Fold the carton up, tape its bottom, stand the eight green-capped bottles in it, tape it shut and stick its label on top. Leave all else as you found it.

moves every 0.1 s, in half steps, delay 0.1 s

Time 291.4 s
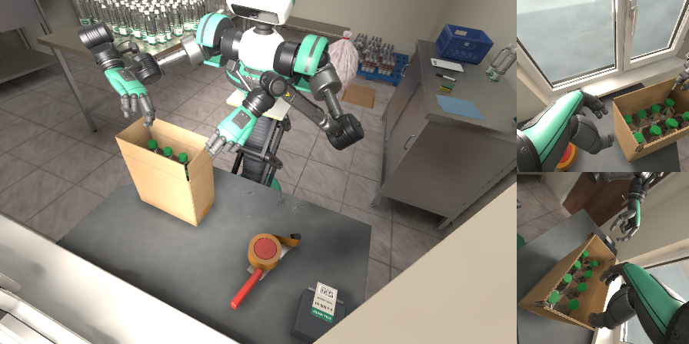C546 R415606402489597478590500457075t515502624i524594624m506590625r490539569l479539561e393607486 L475607379457588520542500591037t515479624i524427625m506427625r490460566l478461560e575612411

Rt501466486i497534485m498537486r494565546l494540544
Rt500475485i498522487r497582526l488578525
Rt499487489i499511492l492579494
Rt500495495m499507495r503528492l495544482
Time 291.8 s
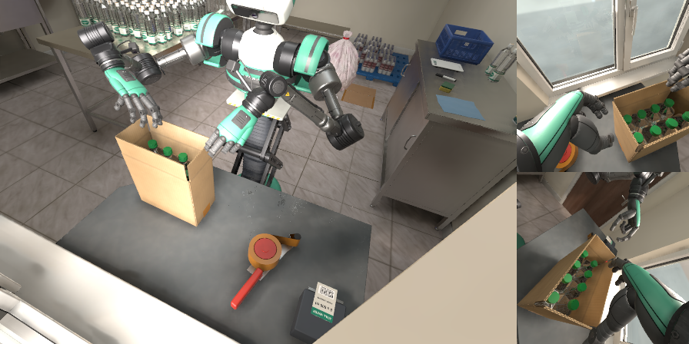C546 R415606402489597478590500457096t515467611i521627609m505625612r485609615l470595605e393607486 L475607379457588520543500591037t515479624i524427625m506427625r490460566l478461560e575612411

Rt501497497i500502499r502514492l502513489
R500504500l501505494 L500504500t500498500i500502500m500503500
R502528500 L496524504t500493500i500508500m500508500
R502558500t500500499r500502499 L491548507t500498500i500503500m500502500
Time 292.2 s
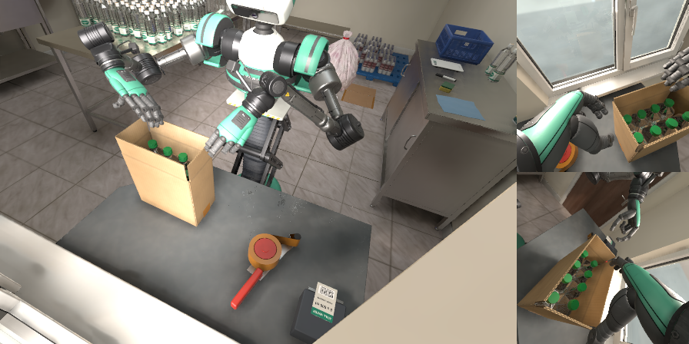C546 R415607401489597478590500457096t515464607i521630607m504630608r488630605l470623586e393607486 L474607379457588520543500591035t515478624i524428625m506429625r490460566l478461560e575612411

R504580500 L489568509t501490498i499505499m500504498r500500499l500500499e515524515
R504584498 L487570511t500500501i500502500m500502500r500499500
R515564493 L481552514t500498500i500504500m500504500
R525536488 L473526516t499499501m500503501r500500501l501500500
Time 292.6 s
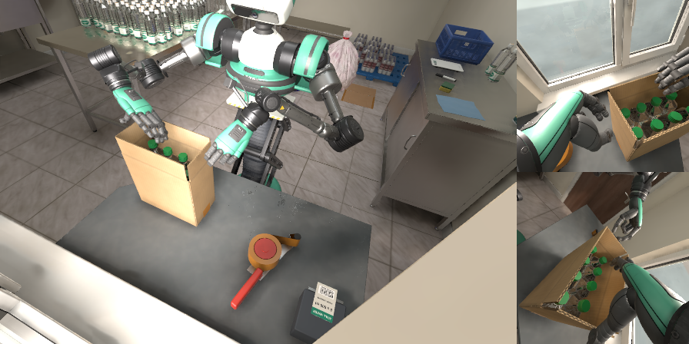C546 R416622401489597478590500457096t515464606i521630607m504630608r488631604l469625584e393614490 L472620381457588520543500590023t516472624i523434625m506434625r490460566l478461559e577616413

R533508487497498494500 L467506515502500504500t500496500i500503500m500503500
R535494489493496487500 L467498515503500508500
R533492489491496483500 L467498515505500510500t501490498i499505499m500505499r500500499
R531492489491496483500t500501501 L466502517505500510500t502479493i499511497m499511496r500500497l500500497
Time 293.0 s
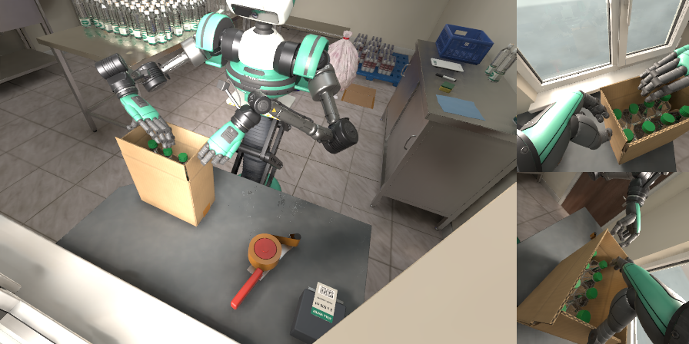C546 R422624399495597475591495459096t515463605i521630607m504630608r488631604l469625584e394617490 L466622384455586521542500591017t515469624i523437625m506437625r490460566l479461559e574619414

R529496490493494483500 L466510517505500512500t502475490i499513496m499513495
R527498492491494483500 L468518519505502512500t499507502i501496501m500496501r500500501l500500501
R525506494491494483500 L470522518505502510500i502492503l500500502
R521510494492496481500 L475524514505500510500i502491503
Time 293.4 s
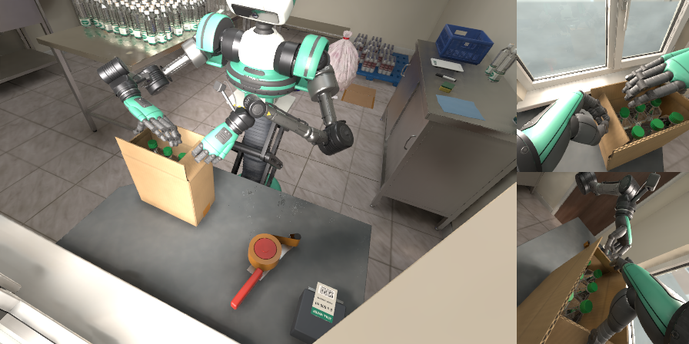C546 R428623397506595470591483462096t515463606i521630607m504630608r488631604l469625584e396620489 L460623387448582524542500591000t516458621i523444623m506444623r490460565l479461558e571622414

R516514495494496481500t500501501 L479526510505500510500i502491503l500500501
R514516495493496483500 L485528507505500510500i501492502m500499501
R510520499491494483500 L487530507505500510500
R504522500491494483500 L489530507505500510500i499502499
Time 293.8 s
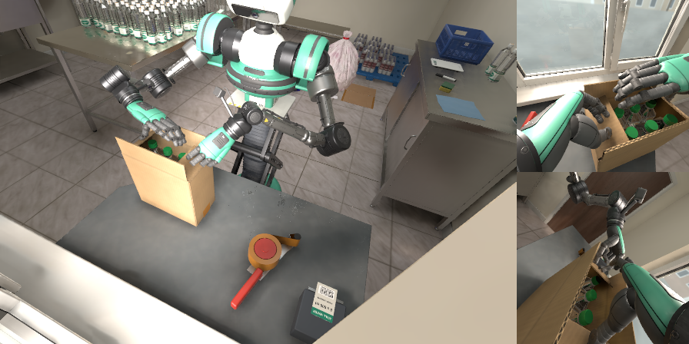C546 R432625396518592465589470467096t515463606i521630607m504630608r488631604l469625584e399625491 L456628388441576526542501591016t515468624i524434627m506440624r490460566l479461560e571627417

R500518500495496488500 L494524505i499504499m500497503
Rt501501501 L496516504504502502500
hold
Lm500495504
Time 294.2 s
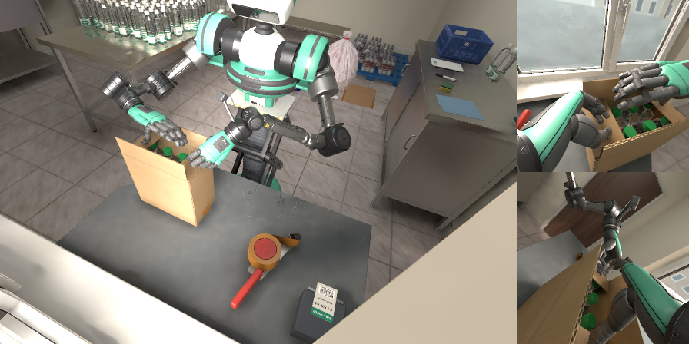C546 R433627396523590464588465469096t514464606i521630607m504630608r488631604l469625584e400627492 L456629389439574528542502591015t515468624i523437626m506440624r490460566l479461560e572628419

L496512502502500498500
Lm501494504
Rt501500501
Lm500495502
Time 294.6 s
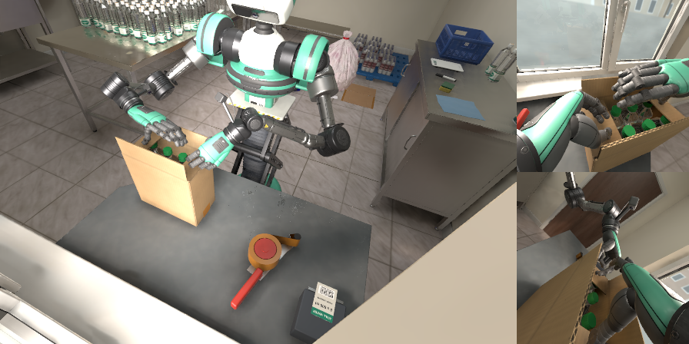C546 R433627396523590464588465469096t515464606i521630607m504630608r488631604l469625584e400627492 L455630389439574528543501591015t515468624i523438626m507438626r490460566l479461560e572628419

L502506500
Rt501500500 L512506501503500506500m500495501
R498504498500500498500 L522508504507500513500
R498510496508502505500t501500499 L528510504511500517500m500498500
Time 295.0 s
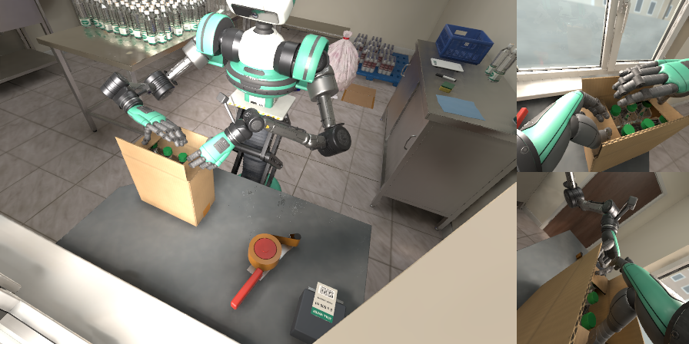C546 R432627396523590464588465469096t515464607i521630607m504630608r488631604l469625584e400627492 L456630390437572529543501590017t515468624i523438626m507435627r490460566l479461560e573629420

R501518492517504511500 L530510504509500515500m499501499
R501524490525504516500t501499499 L520508502507500511500m498504498
R503526490527504518500 Lm498505498
R501526490526504520500 Lm498507498
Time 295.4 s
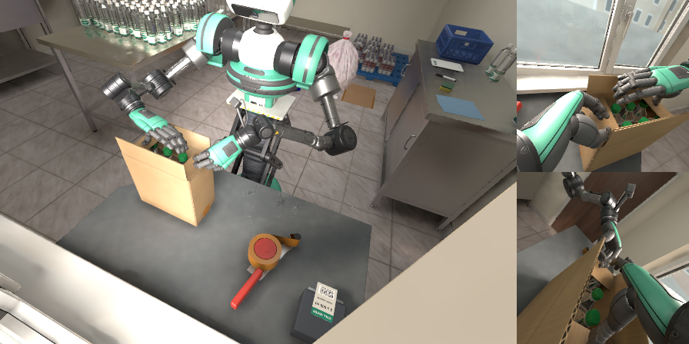C546 R433630395514596475590477463096t515464606i521630607m504630608r488631604l469625584e400625489 L460630391430563533543501590018t515467624i523438626m507431627r490460566l479461560e580631424

R503526490525504518500 Lt500502501m498508498
R503524492523504516500 Lm498509497
R503520492521504514500 L510504497m498509497
R500514494513502509500 L533494487t500501500m499509497e528480498
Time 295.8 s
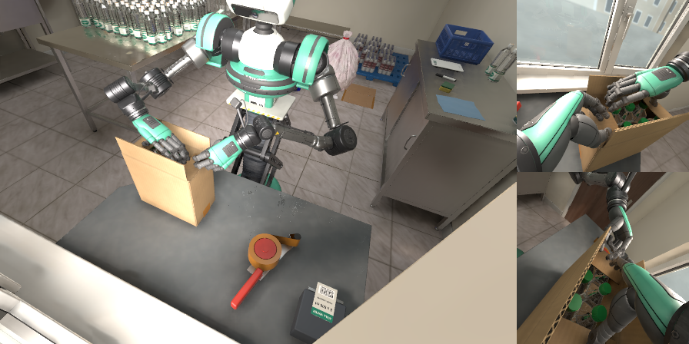C546 R433635394500600491591496458096t516463605i521630607m504630608r488631604l469625584e401620482 L460630391430563533543501590018t515469625i523438626m506435626r490460566l479461560e580631424

R500508498 L558480475500500496500
Rt499500501 L568466474493504493500t500500499
R502504500498500498500 L557452485483512493500t500499500m500499501
Rt499501501 L528450504471522488500t500499500m501496501
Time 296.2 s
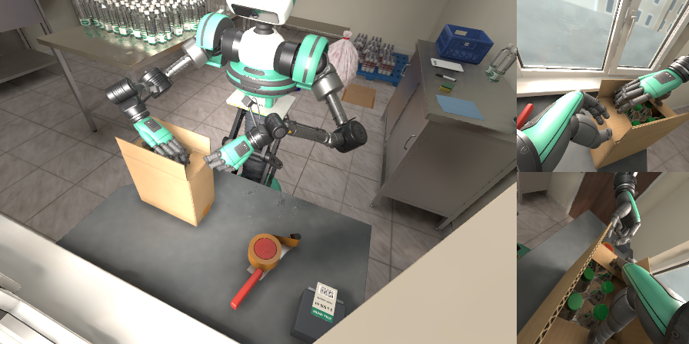C546 R432636394497600496591501458096t516463606i521630607m504630608r488631604l469625584e402618479 L470625387432566532544503590014t515469624i523438626m506443624r490460566l479461560e587626424

Rt498501501 L498452524461528483500m501496501
Rt497501501m501501500 L479450538453534480500
Rt499501501 L476446544448538478500
L478444546446540477500
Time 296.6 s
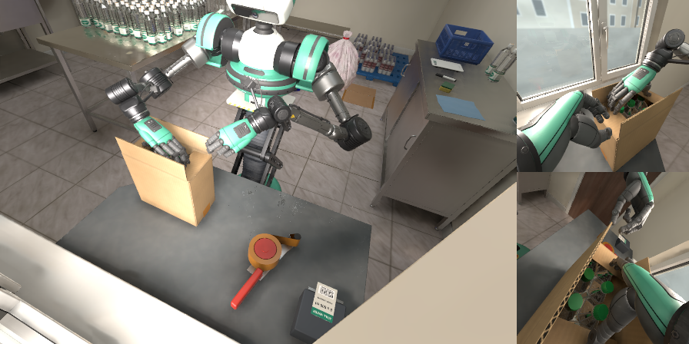C546 R432636394497600495590501457096t515463606i521630607m504631608r488631604l469625584e402618480 L471616392446581523562520576015t515468625i523438626m507439625r490460566l479461560e588620420

L478446546444540477500
L474454548446540477500
L472464550446538477500
Rt498501501 L466486549446538477500
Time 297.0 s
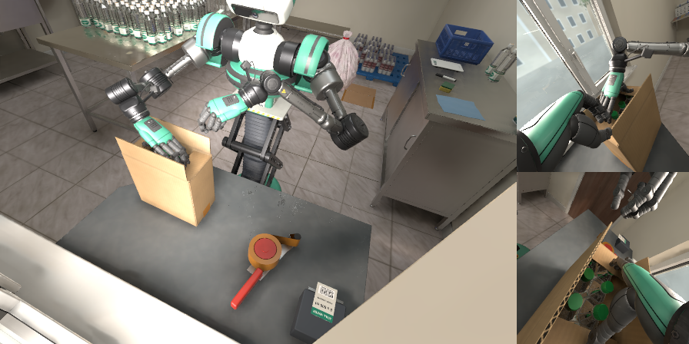C546 R432636394497600495590501457096t516463606i521630607m504631608r488631604l469625584e402618480 L467607400464593501583532545016t515468625i523438626m507438625r490460566l479461560e580613413

Rm500499501 L460508549446540477500
L454528550446540477500
L450536552446540477500
Rt499502501 L450540552446540477500
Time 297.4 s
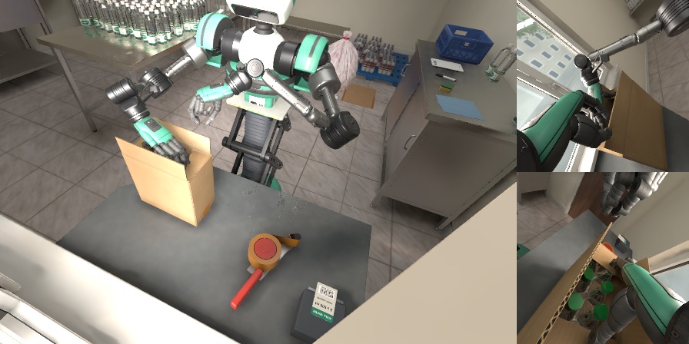C546 R432636394497600495590501457096t515463606i521630607m504631608r488631604l469625584e402618480 L459609410476593473596528509016t515468625i523438626m507438625r490460566l479461560e570609408

L452542550446538477500
L456540547449536480500
L462534541457532482500
L471526532467524487500
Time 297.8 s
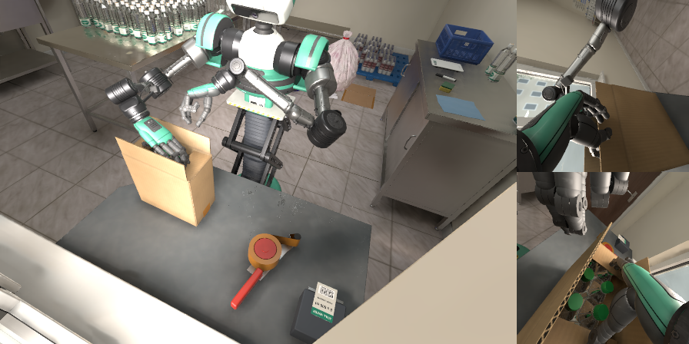C546 R432636394497600495590501457096t515463605i521630607m504631608r488631604l469625584e402618480 L450616418478582446597510476016t515468625i523438626m507438625r490460566l479461560e558607406

L478520518477518490500
L480510494486510495500e488488497
L482504472
Rt499503502m500498501 L485500467
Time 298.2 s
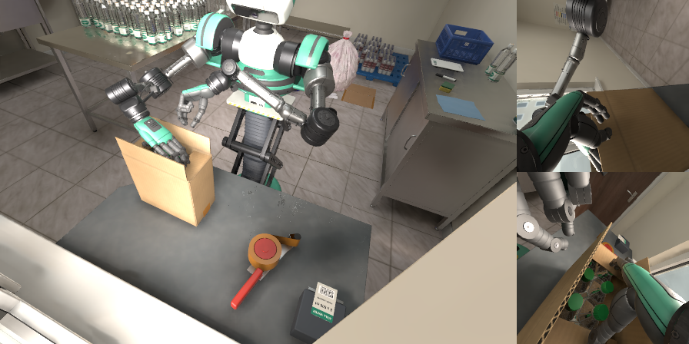C546 R432636394497600495590501457096t515463605i521630607m504631608r488631604l469625584e402618480 L445619420477574437594500466016t515468625i523438626m507438625r490460566l479461560e552605406

L487500467
L485500465
L481502460
Rt499502502 L481508460
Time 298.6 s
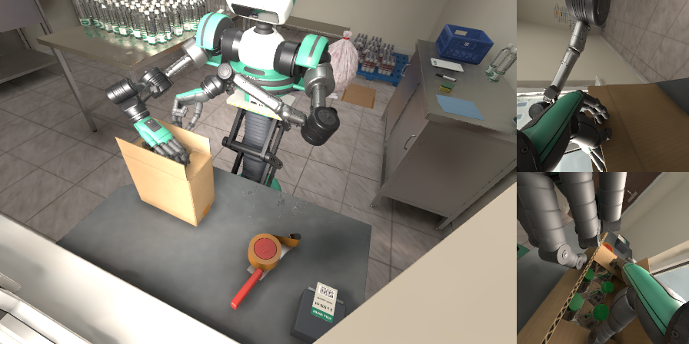C546 R433636394497600495590500457096t515463605i521630607m504631608r488631604l469625584e402618480 L442619414477574437594500466015t515468625i523438626m507439624r490460566l479461560e551605406

Rt499502502 L483514460m500498502
Rm501498501 L485518461m499496503
R498500496 L487522463
R494472496 L492518471m499493504
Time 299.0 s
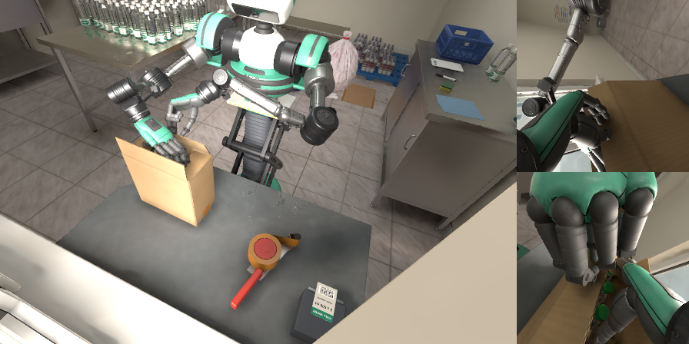C546 R433636394497600495590500457096t514464606i521630607m503631608r488631604l469625584e402618480 L439621408476574437594500465014t515468625i523438626m506442623r490460566l479461560e551605406

R488440495t501501501 L497512482m500493504
R484410495t501499500m501498501 L497512486m500492504
R481400490t501499499m500501500 L495518484
R478406476494500501500t501499499 L494528479m500492504
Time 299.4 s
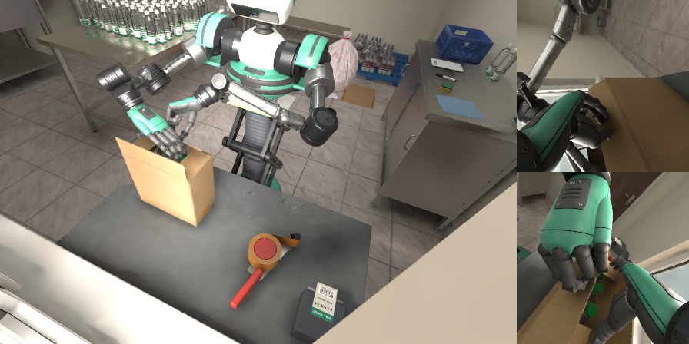C546 R430623394497600495591500458096t515465607i521630607m505629609r488631604l469625584e401614477 L438623406476574437594501465015t515468625i524438625m506440624r490460566l479461560e551606406

R473426458485498507500 L494536477m501492503
R473462438477498512500 L496542478
R472496421471496516500 L498544480i501499501m501498500
R473520415468496517500 L499538482i502498501m500504498
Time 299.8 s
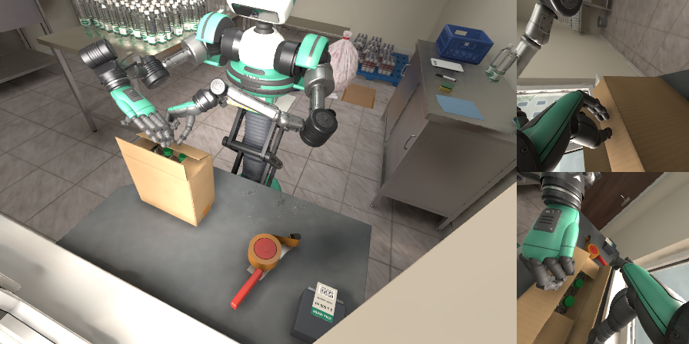C546 R425611385492598484591500458096t515464606i521630607m504630609r488631604l469625584e403604471 L437626405475574437594502465017t515468625i523440625m507432628r490460566l479461560e551607407

R473528419469496515500 Li502498501m500505498
R482546446479498510500 Li502497501
R492560475490500505500 Li502496501m500502499
R500548498
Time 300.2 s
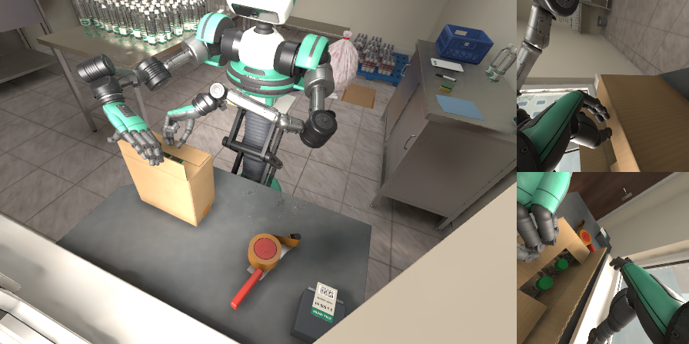C546 R421617371485593467592501461096t515464606i521630607m504630609r488631604l469625584e406604468 L437628404475574437594502465015t515468625i523440625m507437626r490460566l479461560e551609407

R505522512 Li502495502
R515504533504500498500e480512524
R526502552510500495500
R526508554513500493500 Li502494502
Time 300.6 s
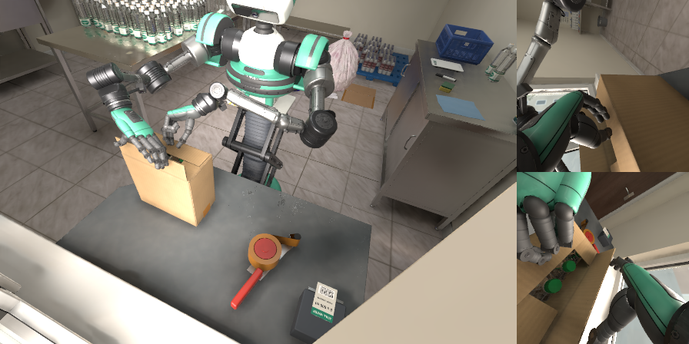C546 R423621376484593468592502460096t515464606i521630607m504630609r488631604l469625584e404609472 L437628404475574437594502465015t515469625i524440625m507438625r490460566l479461560e551609407

R522516546513498493500
R519524538512498495500 Li502494502
R517530534512498495500 Li502493502
R514538527510496495500
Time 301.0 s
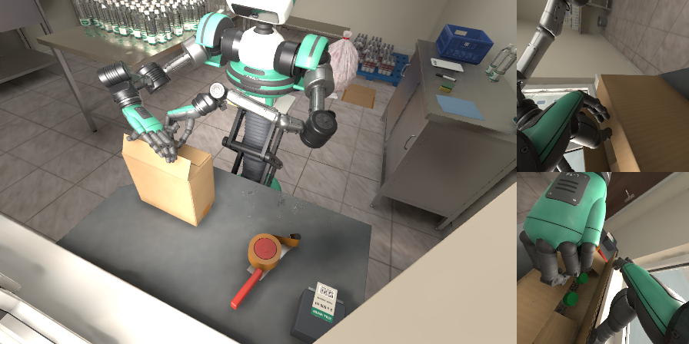C546 R427624385488596475591501459096t514464606i516629607m504630609r488631604l469625584e401612477 L437628404475574437594502465015t515468625i524440625m507438625r490460566l479461560e551609407

R510544521508496497500i506501500 Li502492503
R507550513i507501500
R507550509i508500500
R504538502i508499501 Li502491502
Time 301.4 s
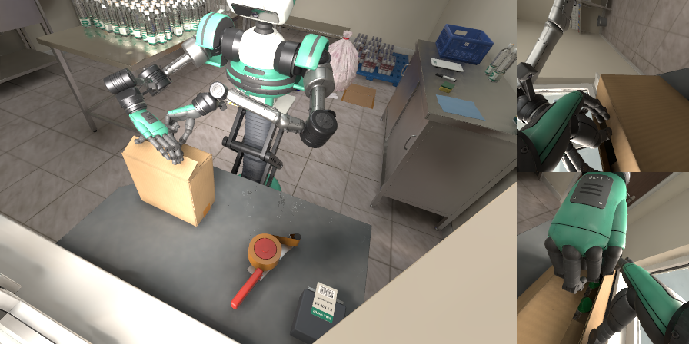C546 R429631390491597478591499459096t515463606i518631606m504630608r488631604l469625584e400616481 L437628404475574437594502465015t515468625i523440625m507438625r490460566l479461560e551609407

R500518498t501500501i508498502 L502516494
R497488492i508498502 L506498500i502490502
R497464488 L509474511
R495438486i506497503 L512446525i502493501
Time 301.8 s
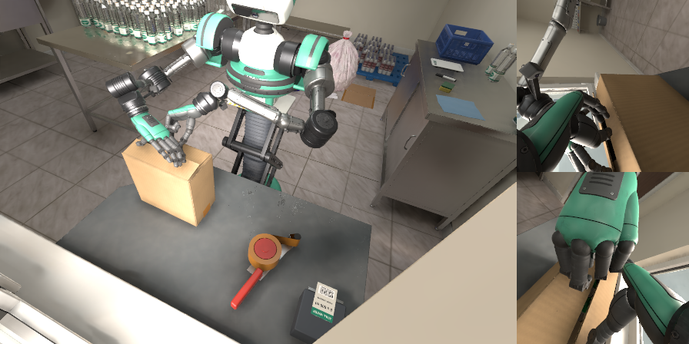C546 R430631389491597479592500460096t516463606i523631606m504630608r488631604l469625584e400618482 L438627404476574437594501466016t515468625i524436626m507438625r490460566l479461560e552608407

R495426488t499500500i504497503 L513430535
R495428490i502498502 L513428533i500502499
R497444492i499499500 L512444527i499506499e493468493
R499468494i495501499 L507468513i499507499
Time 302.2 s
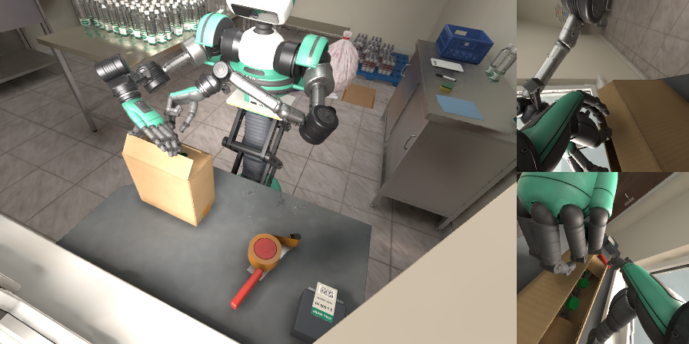C546 R429618387491597479592501460096t515463606i527628609m504630608r488631604l469625584e401611476 L440614409477574437594500466019t515468625i525432627m507438625r490460566l479461560e550603405

hold
Ri496501499 Li499502499
hold
hold
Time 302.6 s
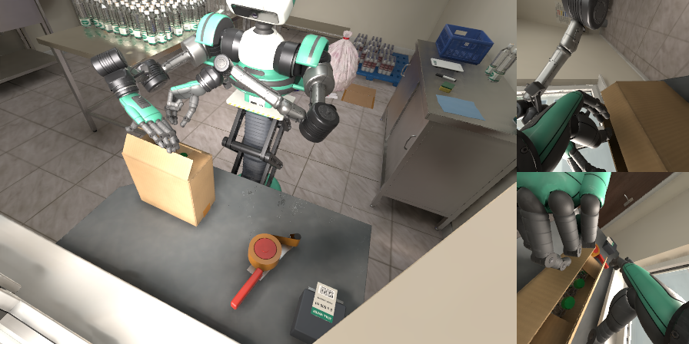C546 R428616386490597479592501461096t515463606i521629607m504630608r488631604l469625584e401608474 L441612410477574437594500466016t515469625i524438625m507438625r490460566l479461560e550600405

hold
hold
L500502500
hold
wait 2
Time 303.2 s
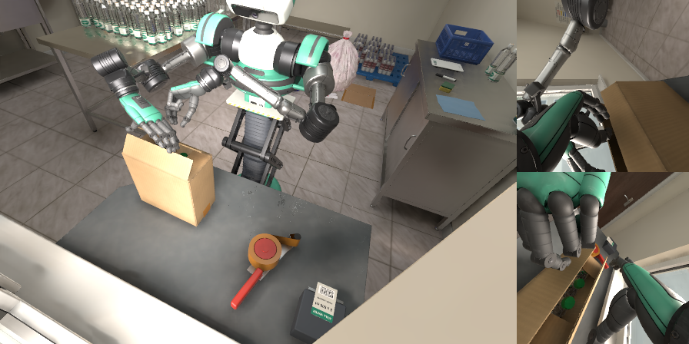C546 R428616386490597479592501461096t515463606i521629607m504630608r488631604l469625584e401608474 L441612410477574437594500466016t515468625i523438625m507438625r490460566l479461560e550600405

R523498486504508496500 L525490492508490503500t500506500i500494500m500494500
R548496472509516493500 L552482480515480507500t500511500i500489500m500489500
R578494454513524491500 L583476465523468512500t500515500i500486500m500486500
R593494447515530489500 L604476454527462512500m500490500
R599494444517532489500 L613480441529458512500
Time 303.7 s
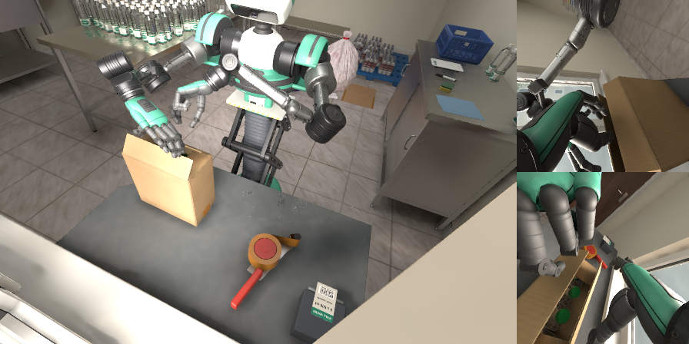C546 R436615382493599485588500452096t515463606i521629607m504630609r488631604l469625584e406607469 L449609407481579441597507477035t515478625i523428625m507428625r490460566l479461560e557601405

R593494445517532489500 L614486433529458512500i500498500
R576494454513526491500 L614494427529458512500e614496531
R559496467509520493500 L615496425527460512500
R534498483504512494500 L613498423527460512500
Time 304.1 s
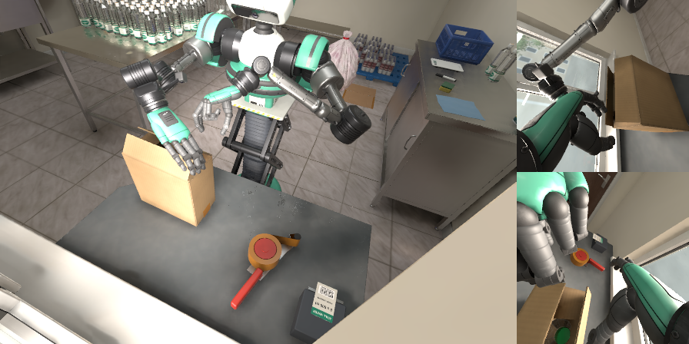C546 R455614371498600498576501435096t515463606i521629607m504630609r488631604l469625584e418602459 L472607395488588454598518508047t515484625i524423625m507423625r490460566l479461560e579602409

R513498493 L613498425527460512500
L613498425527460512500
L613498425527462512500
L613498423527462512500
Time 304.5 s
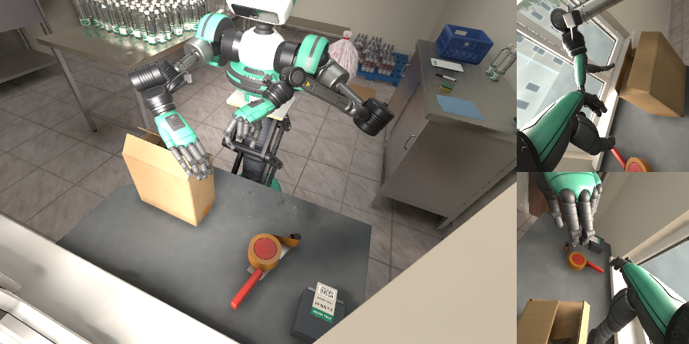C546 R459614369500600500572500431096t515463606i521629607m504630609r488631604l469625584e421601457 L495607380490594468590522538047t515484625i524423625m507423625r490460566l479461560e598599419

L615498423527460512500
L615498423527460512500
L610500429527462510500
L593500439523468510500
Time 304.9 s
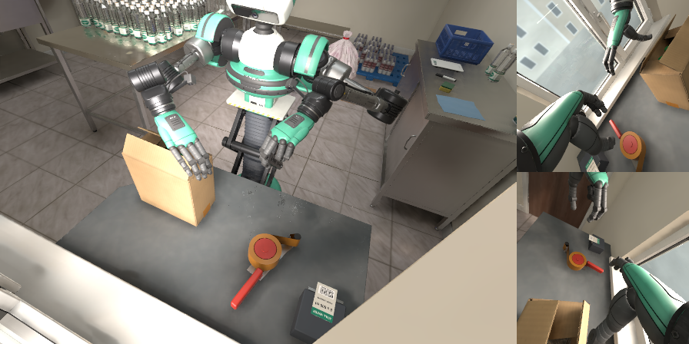C546 R459614369500600500572500431096t515463606i521629607m504630609r488631604l469625584e421601457 L518607365488598484574520564047t515484625i524423625m507423625r490460566l479461560e610594429

L570500454517476507500
L540500473
L515500491502496500500
hold
